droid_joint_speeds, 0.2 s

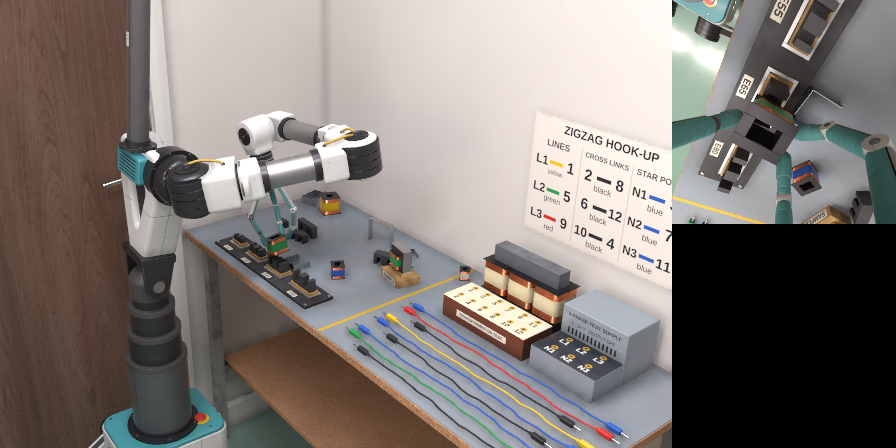R joints 106 29 -93 127 -88 99 -83, 360 -73 908, 13 -20 -97, 99 1 13, 43, tips 0 -50 200, 15 8 200, -15 8 200. Torso joints 270. Base. Camera -622 -1761 1837, 51 75 -42, 82 -57 0

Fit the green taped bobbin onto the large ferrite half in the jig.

[-0.01, 0.00, 0.00, 0.00, 0.01, 0.00, -0.01, 0.84, 0.000, 0.000, 0.000, 0.000, 0.000, 0.000, 0.000, 0.000, 0.000, 0.000, 0.000, 0.000, 0.00]
